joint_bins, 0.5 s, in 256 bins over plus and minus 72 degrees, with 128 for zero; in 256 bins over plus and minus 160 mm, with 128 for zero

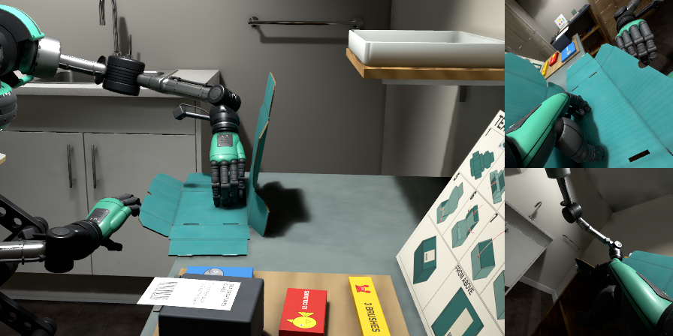R joints -11 31 -12 113 118 -46 -98, 370 -56 774, 31 73 -62, 24 57 79, 61, tips 15 9 125, 21 84 126, 4 85 125, -13 84 122, -27 82 110. L joints 81 30 -79 73 103 -61 -54, 566 41 817, 1 0 -100, -5 100 0, 69, tips 15 -5 125, 21 -89 126, 4 -89 125, -13 -90 121, -27 -91 109. Torso joints 206. Base. Camera 620 -1309 1245, 1 97 -26, 100 -1 1

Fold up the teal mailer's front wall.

153 158 111 148 86 154 200 86 128 134 128 128 119 128 128 120 128 128 121 128 128 121 128 128 128 128 128 128 128 128 199 128 128 128 128 130 128 127 127 129 128 128 128 128 128 128 128 128 128 128
